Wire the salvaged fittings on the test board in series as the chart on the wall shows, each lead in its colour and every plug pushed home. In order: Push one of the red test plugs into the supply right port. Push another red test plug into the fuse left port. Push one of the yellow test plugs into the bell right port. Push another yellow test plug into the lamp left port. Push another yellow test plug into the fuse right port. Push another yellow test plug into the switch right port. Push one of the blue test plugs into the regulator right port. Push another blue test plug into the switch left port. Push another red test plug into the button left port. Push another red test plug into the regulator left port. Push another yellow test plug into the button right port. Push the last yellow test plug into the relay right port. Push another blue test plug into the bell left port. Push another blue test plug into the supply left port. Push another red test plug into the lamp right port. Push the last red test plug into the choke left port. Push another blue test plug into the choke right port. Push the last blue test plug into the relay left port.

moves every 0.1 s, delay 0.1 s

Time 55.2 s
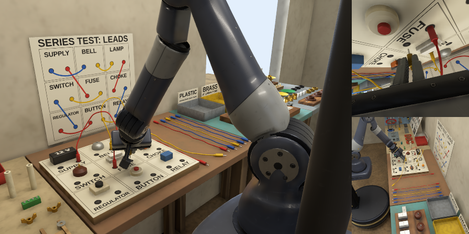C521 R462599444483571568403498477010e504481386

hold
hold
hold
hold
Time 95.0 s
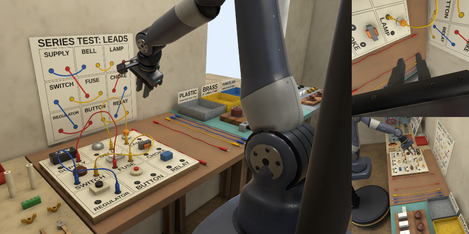C521 R471560479480581556436446555025e528471387

R518527557487532527500
R515531556487531528500
R512534555487531528500
R510537554486530528500
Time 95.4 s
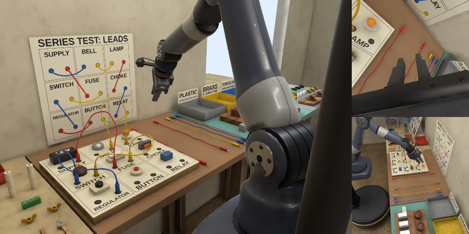C521 R479571504472581551494446584025e527480407

R508540551486529528500
R506543548487527528500
R503543544488524527500
R501538535490519522500
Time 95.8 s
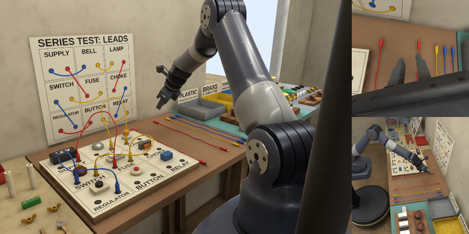C521 R484589527460577550550473582025e528498428

R499532527493515517500
R498521517496509511500
R498513508498504505500
R499506502
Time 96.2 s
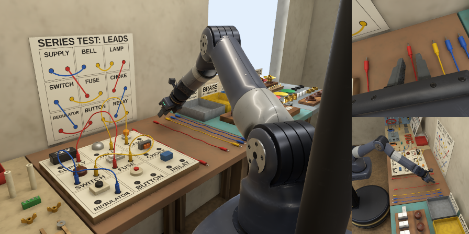C521 R484602539452572551572498570025e529514440

R499502500500500501500
hold
hold
hold
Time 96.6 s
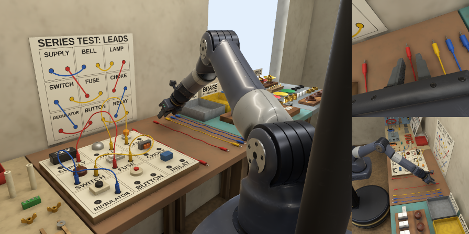C521 R484604540451571551573500569025e529516441

hold
R500499498
R499499497
hold
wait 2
